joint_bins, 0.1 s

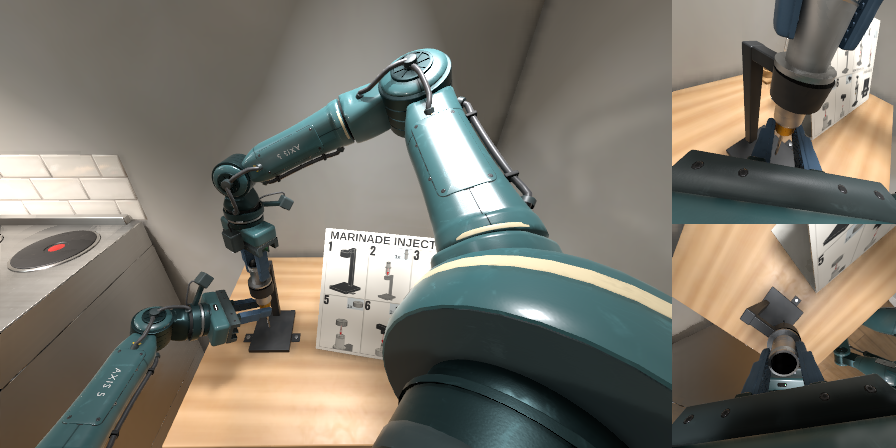R joints -50 141 37 98 -60 64 125, 475 -260 994, -1 1 -100, -100 -5 1, 34. L joints 53 -16 -53 35 -79 60 -84, 476 -253 883, -20 -90 -38, -98 22 0, 24. Torso joints 403. Base. Head -49 32. Camera 88 -68 1354, 56 -64 -52, -75 -66 0

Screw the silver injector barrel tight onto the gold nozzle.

131 131 123 128 132 125 163 0 128 128 128 129 128 128 128 1 128 128 128 128 128 128
